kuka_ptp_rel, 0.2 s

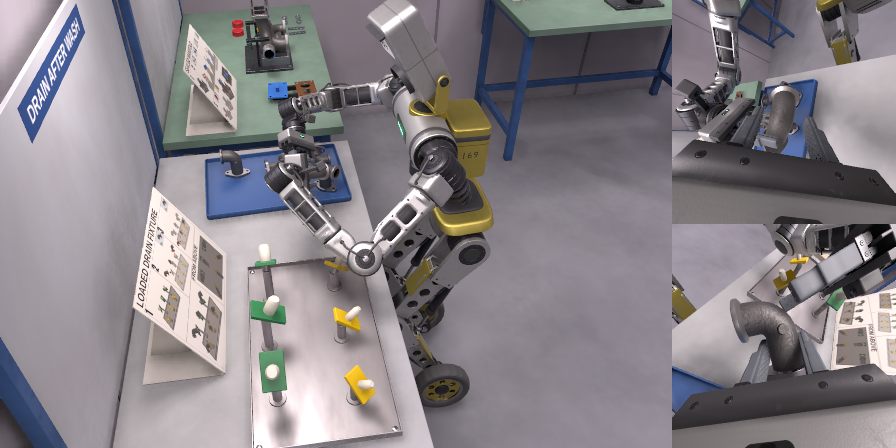R joints 59 41 -54 111 -74 63 -83, 398 -4 178, -7 84 -53, 67 44 60, 38. L joints 53 29 -34 99 -65 96 -127, 374 46 209, -41 -76 -50, 0 55 -83, 56. Torso joints 348. Base. Camera 435 1419 1176, -7 -76 -64, -99 12 -3

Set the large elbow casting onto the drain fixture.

R: GRIP(28.3)
L: PTP_REL {A1 -1.85, A2 -1.27, A3 -1.69, A4 2.37, A5 -2.37, A6 -2.66, A7 0.78}
